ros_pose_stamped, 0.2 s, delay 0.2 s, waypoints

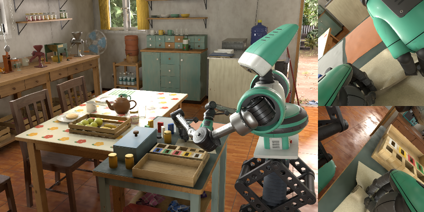R 358 -154 816, 1 0 -100, -3 100 0, 0, tips 20 47 120, 24 58 126, 4 48 123, -12 49 122, -27 50 109. L 495 -155 814, 0 0 -100, -2 100 0, 0, tips 15 -49 121, 20 -60 125, 4 -62 123, -12 -60 122, -27 -87 110. Base. Camera -79 1591 1594, 37 -88 -29, -92 -38 -2
right_pose: {position: {x: 0.3575, y: -0.1539, z: 0.8159}, orientation: {x: -0.017, y: 1.000, z: 0.001, w: 0.006}}
right_gripper: {position: 0.0000}
right_thumb: {thumb_x: 0.0197, thumb_y: 0.0475, thumb_z: 0.1202}
right_index: {index_x: 0.0245, index_y: 0.0581, index_z: 0.1262}
right_middle: {middle_x: 0.0044, middle_y: 0.0482, middle_z: 0.1227}
right_ring: {ring_x: -0.0124, ring_y: 0.0487, ring_z: 0.1221}
right_little: {little_x: -0.0273, little_y: 0.0502, little_z: 0.1094}
left_pose: {position: {x: 0.4953, y: -0.1550, z: 0.8144}, orientation: {x: 0.012, y: -1.000, z: 0.001, w: 0.002}}
left_gripper: {position: 0.0000}
left_thumb: {thumb_x: 0.0147, thumb_y: -0.0491, thumb_z: 0.1205}
left_index: {index_x: 0.0203, index_y: -0.0599, index_z: 0.1246}
left_middle: {middle_x: 0.0041, middle_y: -0.0619, middle_z: 0.1231}
left_ring: {ring_x: -0.0124, ring_y: -0.0599, ring_z: 0.1217}
left_little: {little_x: -0.0275, little_y: -0.0866, little_z: 0.1099}
base: {forward: 0.0000, left: 0.0000, turn_left: 0.000}

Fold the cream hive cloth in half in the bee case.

right_pose: {position: {x: 0.3566, y: -0.1550, z: 0.8160}, orientation: {x: -0.018, y: 1.000, z: -0.003, w: 0.003}}
right_thumb: {thumb_x: 0.0197, thumb_y: 0.0706, thumb_z: 0.1071}
right_index: {index_x: 0.0196, index_y: 0.0362, index_z: 0.1168}
right_middle: {middle_x: 0.0050, middle_y: 0.0449, middle_z: 0.1202}
right_ring: {ring_x: -0.0123, ring_y: 0.0485, ring_z: 0.1220}
right_little: {little_x: -0.0272, little_y: 0.0500, little_z: 0.1094}
left_pose: {position: {x: 0.4954, y: -0.1550, z: 0.8165}, orientation: {x: 0.013, y: -1.000, z: 0.000, w: 0.002}}
left_thumb: {thumb_x: 0.0197, thumb_y: -0.0717, thumb_z: 0.1065}
left_index: {index_x: 0.0198, index_y: -0.0435, index_z: 0.1185}
left_middle: {middle_x: 0.0044, middle_y: -0.0588, middle_z: 0.1216}
left_ring: {ring_x: -0.0124, ring_y: -0.0591, ring_z: 0.1217}
left_little: {little_x: -0.0270, little_y: -0.0862, little_z: 0.1100}
base: {forward: 0.0001, left: 0.0001, turn_left: 0.000}
